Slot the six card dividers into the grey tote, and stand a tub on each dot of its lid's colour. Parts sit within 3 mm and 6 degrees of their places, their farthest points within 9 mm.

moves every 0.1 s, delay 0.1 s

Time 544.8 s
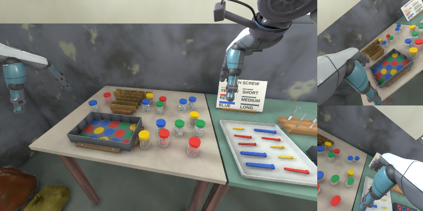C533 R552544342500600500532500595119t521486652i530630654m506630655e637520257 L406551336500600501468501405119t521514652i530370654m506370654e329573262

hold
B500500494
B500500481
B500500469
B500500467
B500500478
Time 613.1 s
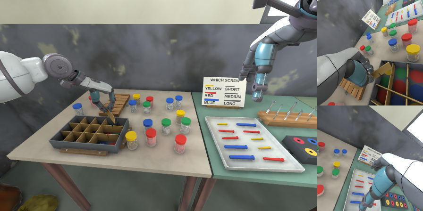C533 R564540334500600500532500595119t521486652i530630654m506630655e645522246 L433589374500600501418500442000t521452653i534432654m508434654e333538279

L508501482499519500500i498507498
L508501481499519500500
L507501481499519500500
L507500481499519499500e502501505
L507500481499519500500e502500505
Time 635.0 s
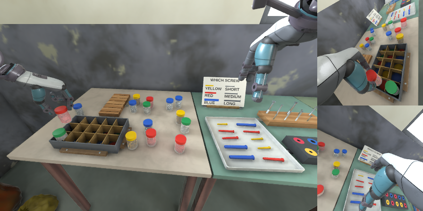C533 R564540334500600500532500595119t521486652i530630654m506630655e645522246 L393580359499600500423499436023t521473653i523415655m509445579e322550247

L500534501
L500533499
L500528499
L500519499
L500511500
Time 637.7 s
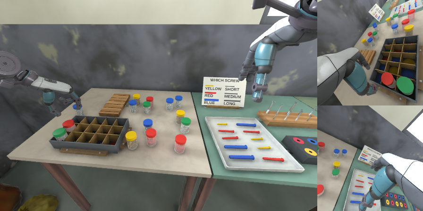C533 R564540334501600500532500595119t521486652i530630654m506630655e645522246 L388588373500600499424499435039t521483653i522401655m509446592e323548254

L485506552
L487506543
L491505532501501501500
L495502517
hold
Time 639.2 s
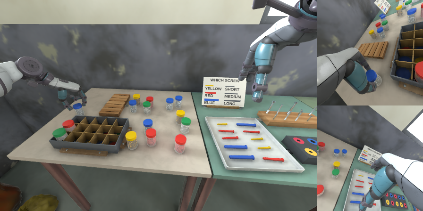C533 R564540334500600500532500595119t521486652i530630654m506630655e645522246 L382598397499600500423500436026t521475653i522411655m509446593e330543274

Lt500496500i500501500
Lt500498499i500504499
Lt501491498i501511497m500500497
L500499500t501484497i502518496m500501496
L500490500t502481496i503519495m500500496
L501480500i503518496m500500496
L503469495m500500496
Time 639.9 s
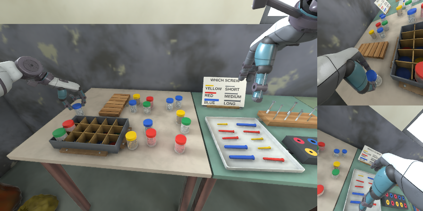C533 R564540334500600500532500595119t521486652i530630654m506630655e645522245 L382597396500600500423499436022t521473653i522414654m509446589e330543274

L507463488m500500496
L512467476m500500496
L517475466
L519482460m500500496
L520486460e491507475
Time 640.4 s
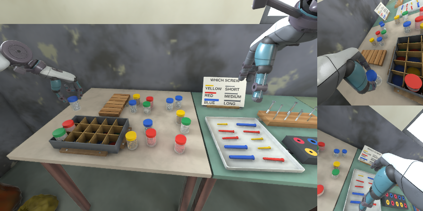C533 R564540334500600500532500595119t521486652i530630654m506630655e645522246 L386582387499600500423500436022t522473653i523414655m509446583e328544268

L517490467e493505480
L512494476m500498498e495503486
L506498487
hold
hold
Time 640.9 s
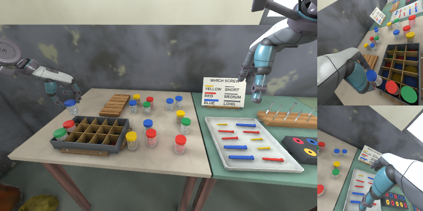C533 R564541334500600500532500595119t521486652i530630654m506630655e645523246 L394578372499600500423500436023t522473653i523414655m509444579e325547259

hold
L500510501
L500521501
L500529501
L500532500
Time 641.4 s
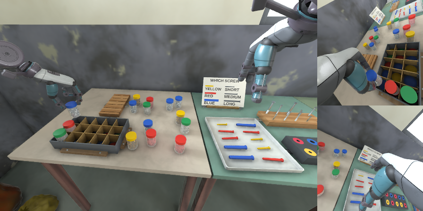C533 R564541334500600500532500595119t521486652i530630654m506630655e645522246 L394582373499600500423499436023t522473653i523414655m509444579e325548259

L500531499
L499526499
L500518500
L500511500
L500505500
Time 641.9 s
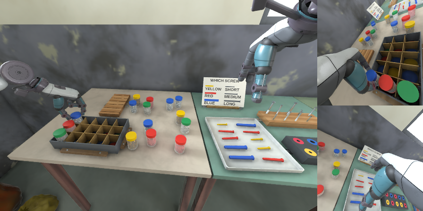C533 R564541334500600500532500595119t521486652i530630654m506630655e645522246 L394597373500600500423499436023t522473653i523414655m509444579e324549257

L500502500
L500501500
hold
hold
L500501500500499500500t501491498i501509498
Lt501500500i500501500
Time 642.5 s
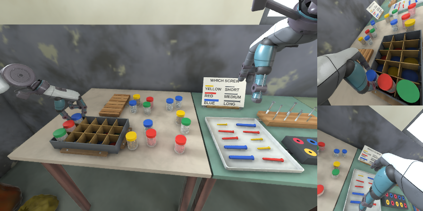C533 R564541334500600500532500595119t521486652i530630654m506630655e645522246 L394598373500600500423500436023t522473653i523414655m509444579e324549257

Lt500501500i500499500
hold
Lt500501500i500499500
Li500499500
Lt500505500i499495500m500500501
L500498500t500508500i499490500m500501506
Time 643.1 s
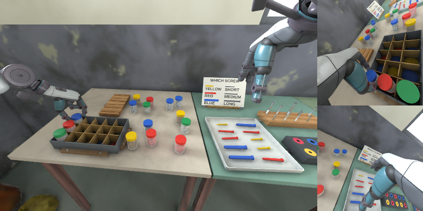C533 R564541334500600500532500595119t521486652i530630654m506630655e645522246 L394598373500600500424500435027t522476653i523412655m509444579e324549257

L501489500t500508500i499491500m500502509
L503480500t500504500m500502509
L514475498m500500507
L527476497m500499505
L540485495
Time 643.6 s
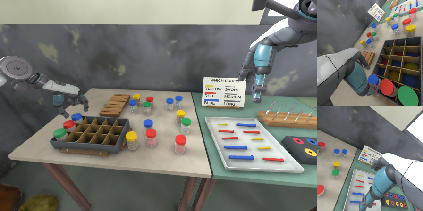C533 R564541334501600500532500595119t521486652i530630654m506630655e645522246 L398590372500600500424500435039t522483653i522402655m509446590e325549258

L548495494
L552501493m500500501
L552503493
L551502494
L551502493e511492526
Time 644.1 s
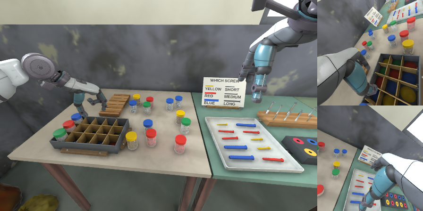C533 R564541334501600500532500595119t521486652i530630654m506630655e645522246 L424588369499600500424499435039t522483653i522402655m509445593e328545268

Re501502501 L552502493e513494528
Re501501500 L552503493e515493530
Re500499501 L551502494e517491531
L551502493e519491533
L551503493
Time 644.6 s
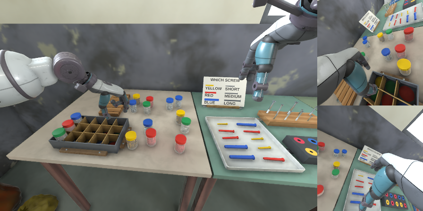C533 R564540334501600500532500595119t521486652i530630654m506630655e645522246 L451588365499600500424499435039t522483653i522402655m509445593e335539284

L551503494
L551502494
L549503494500501499500e527492534
L540502494e525496528
L529502496
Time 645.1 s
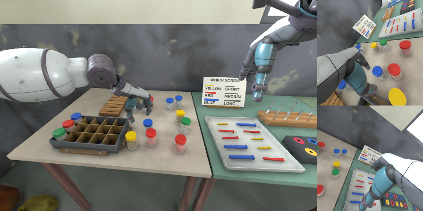C533 R564540334501600500532500595119t521486652i530630654m506630655e644522246 L478590362499600499423499436039t522483653i522402655m509445593e349534303

L515500498
hold
hold
hold
L500514501t500498500i500502500
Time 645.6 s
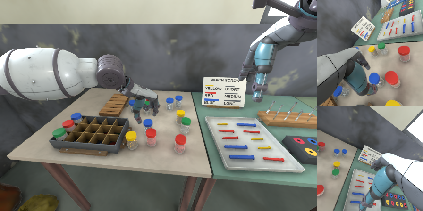C533 R564540334501600500532500595119t521486652i530630654m506630655e645522246 L483590361500600500423500436039t522483653i522402655m509445593e354533308

L501525502t500495500i500505500
L501523502i500505500
L500512501t500496500i500505500
Lt500496500i501506500
Li501506500
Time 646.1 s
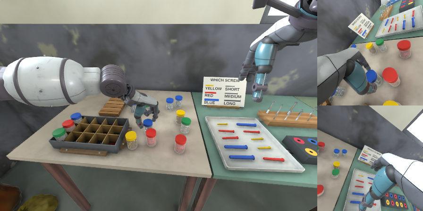C533 R564540334500600500532500595119t521486652i530630654m506630655e645522246 L484599362500600500423500436031t522478653i522408655m509445593e354534309

L500500500t500497500i501505500
Lt500497500i500505500
Lt500496500i500505500
Lt500498500i500503499
Lt500491499i501509498m500500497
L500499500t501484497i502516496m500501496
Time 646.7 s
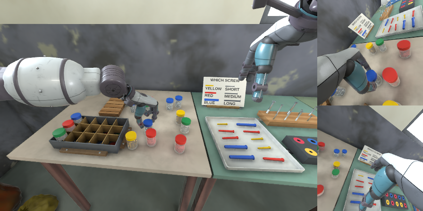C533 R564540334500600500532500595119t521486652i530630654m506630655e645522246 L484598362500600500423500436025t522475653i522414655m509445593e354535309

L500489500t502481496i503518495
L498477500t502480496i503519495m500500496
L489469497m500500496e491496490
L477468494m500500496
L463474491m500500496
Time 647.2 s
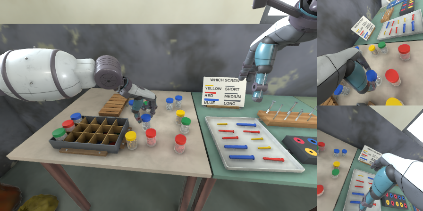C533 R564540334500600500532500595119t521486652i530630654m506630655e644522246 L480589361500600500423500436023t521474653i523415654m509446586e352533307

L454481489
L449488488m500500496
L448491488
L448493488m500499497
L447494488
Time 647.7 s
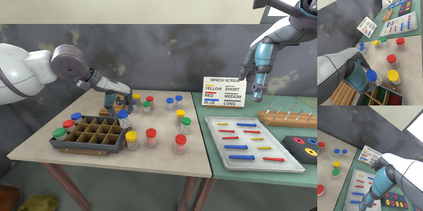C533 R564540334500600500532500595119t521486652i530630654m506630655e645522246 L455581355500600500423501436023t521474653i523415654m509446580e337537286

L447495488
L447495488
L447495488e483517454
L447495488e486515455
L447495487
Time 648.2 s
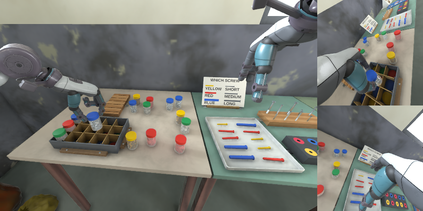C533 R564540334500600500532500595119t521486652i530630654m506630655e645523246 L427579349501600500423501436023t521474653i523415654m509445579e325547260

L450496488
L458496491
L469498493
L484498497
L495499500
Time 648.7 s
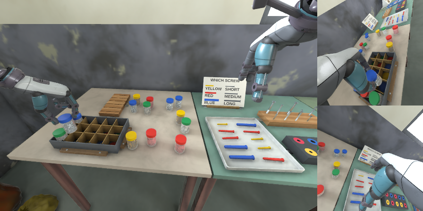C533 R564540334500600500532500595119t521486652i530630654m506630655e645522246 L406577343501600500423501436023t521474653i523415654m509445579e322555241

hold
hold
L499510501
L498520502e499497495
L499529501
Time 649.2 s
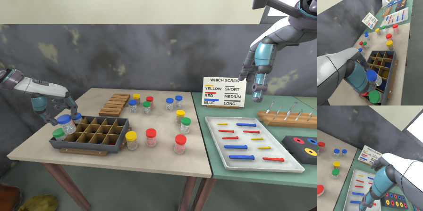C533 R564540334500600500532500595119t521486652i530630654m506630655e645522246 L405580344500600500423500436023t521474653i523415654m509445579e321555240

L500533500
L500531500
L500527500
L500518499
L500511499
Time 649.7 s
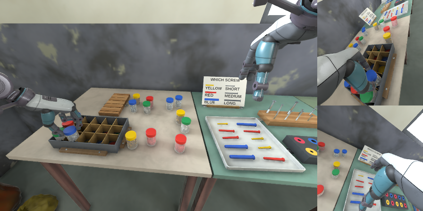C533 R563539334500600500532500595119t521486652i530630654m506630655e645522246 L405595344500600499423500436023t521474653i523415654m509445579e321554237

L500505500
L500503500
hold
hold
L500500500500499500500t502485497i502514497
Lt501495499i501505499
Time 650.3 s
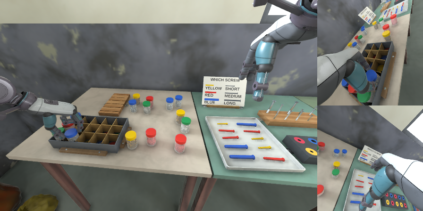C533 R563539334500600500532500595119t521486652i530630654m506630655e644522246 L405597344500600500423500436023t521474653i523415654m509445579e321555236

Lt500501500i500499500
hold
Lt500501500
Lt500501500i500500499
Lt500503500i500498500
L500498500t500507500i499492500m500501504
L501488500t500509500i498487500m500500507
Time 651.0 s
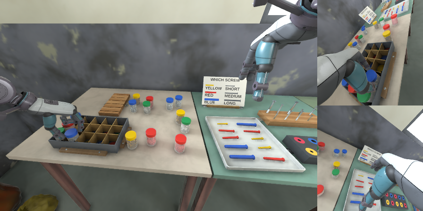C533 R563539334500600500532500595119t521486652i530630654m506630655e644522246 L405597344500600500424500435027t521476653i523412654m509445579e321555236

L503478503t500505500i499491500m500500507
L510474514m499500508
L518477528m499500507e505484539
L526487539
L530497544m500500502
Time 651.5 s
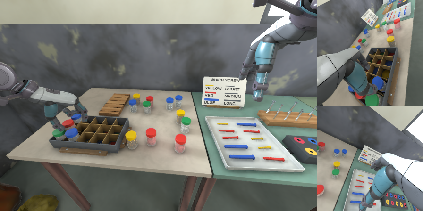C533 R564540334501600500532500595119t521486652i530630654m506630655e645522246 L409588350500600500424500435040t521484653i521401654m508446590e322553245

L531503546
L532503546
L532502546
L532503546
L531503546e525486548
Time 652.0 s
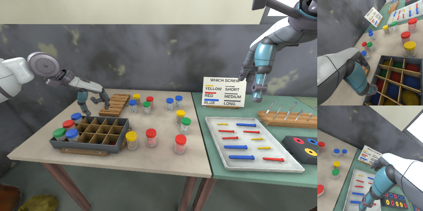C533 R564540334501600500532500595119t521486652i530630654m506630655e645522246 L425588374500600499424499435040t521483653i521401654m508446592e330542274

L531503546e527489546
L531503546e529490545
L532503547e532490544
L532504546
L531504546
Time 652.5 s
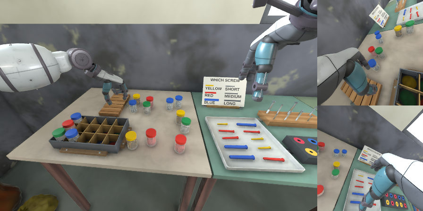C533 R564540334501600500532500595119t521486652i530630654m506630655e645522246 L442589398500600499424499435040t521483653i521401654m508446592e346535299

L531503547
L530504545e540498535
L525503537502500500500
L518502527
L509500515
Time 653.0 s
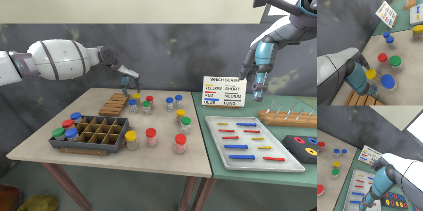C533 R563540334501600500532500595119t521486652i530630654m506630655e644522246 L458589421500600499424499436040t521483653i521401654m508446592e366531318

L502501505501500500500
hold
hold
L501512501t500498500i500502500
L501523502t500495500i500505500
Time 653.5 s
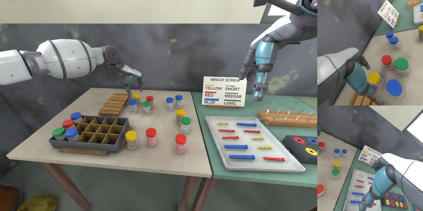C533 R563539334501600500532500595119t521486652i530630654m506630655e645522246 L460590425500600500424500436040t521483653i521401654m508446592e369531321

L501522501
L500512501t500496500i500505500
L500504500t500496500i500505500
Li500505500
Lt500496500i500505500m500500501
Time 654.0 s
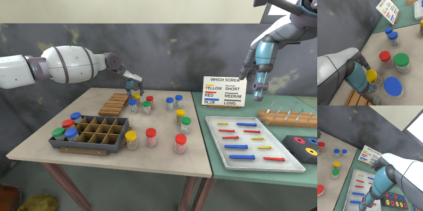C533 R563539334500600500532500595119t521486652i530630654m506630655e645522246 L460598426500600500424500436031t521478653i522407655m508446592e370533322

Lt500496500i500505500
Lt500496500i500505500
Lt500501500i500505500
Lt500497499i500503499
L500498500t501489498i501510498m500500497
L500489500t501482496i502516496m500501496
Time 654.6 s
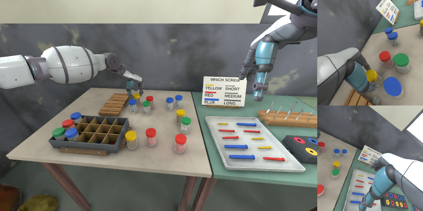C533 R563539334500600500532500595119t521486652i530630654m506630655e644522246 L460597426500600500424500436025t521475653i522414655m508446593e370533322

L500476499t502481496i503517496
L498461496t502481496i503518495m500500496e497490496
L493454491m500500496
L484460481m500500496
L476473470i502518496m500500496
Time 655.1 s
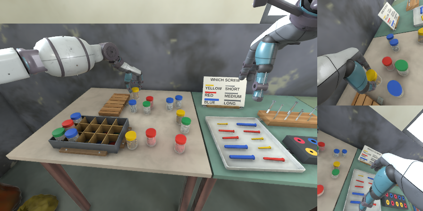C533 R563540334500600500532500595119t521486652i530630654m506630655e644522246 L459584424500600500423500436022t521473653i523415654m508446587e368529320

L470486463
L467494459m500500496
L466499457
L466499457m500499497e464514461
L466499457
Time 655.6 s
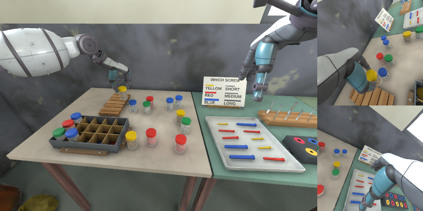C533 R564540334500600500532500595119t521486652i530630654m506630655e645522246 L444576405500600501424500435022t521473653i522415655m509446581e350529303

L466500457
L466500457m500499499
L466500457
L465500456
L465499456
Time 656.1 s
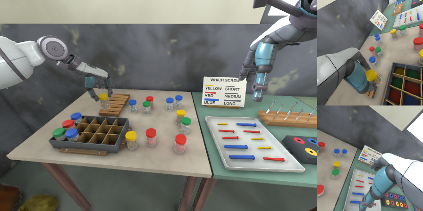C533 R564540334500600500532500595119t521486652i530630654m506630655e645522246 L426576382500600501424501435023t521473653i522415655m508445579e333538280

L466500457
L468500459e483518455
L473500466
L480500474
L490499487
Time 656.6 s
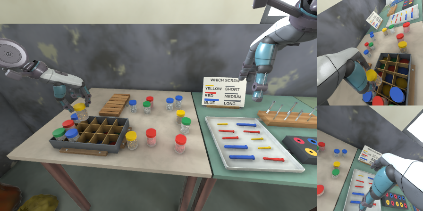C533 R564540334500600500532500595119t521486652i530630654m506630655e645522246 L409577361500600501424501435023t521473653i522415655m508444579e324549256

L496500496
hold
hold
L499509501
L498520502
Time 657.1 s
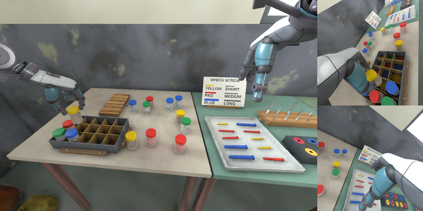C533 R564540334500600500532500595119t521486652i530630654m506630655e645522246 L406577357500600500424500436023t521473653i522415655m508444579e323551252

L498530502
L499534501
L499533500
L500527499
L500518499
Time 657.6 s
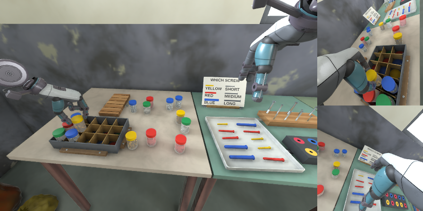C533 R564540334500600500532500595119t521486652i530630654m506630655e645522246 L406592358500600500424500436023t521473653i522415655m508444579e323552250

L500510500e499497498
L500505500
hold
L500500500
hold
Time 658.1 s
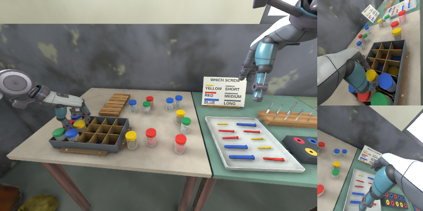C533 R564540334500600500532500595119t521486652i530630654m506630655e645522246 L406598358500600500424500436023t521473653i522415655m508444579e322551249

hold
L501501500t501490499i501509498
L501501500500499500500t499500500i500501500
Lt500501500i500499500
hold
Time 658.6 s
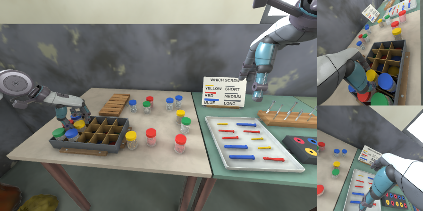C533 R564540334500600500532500595119t521486652i530630654m506630655e645522246 L406598358500600500424500435024t521474653i522414655m508444579e322551249

Lt501500500i500499500
Lt501500500i500499500
Lt500504500i499495500m500500501
L500498500t500509500i499490500m500501506
L500489500t500510500i499490500m500500507
L502478502t501505500m500500507
L511474511t501500500m500500507
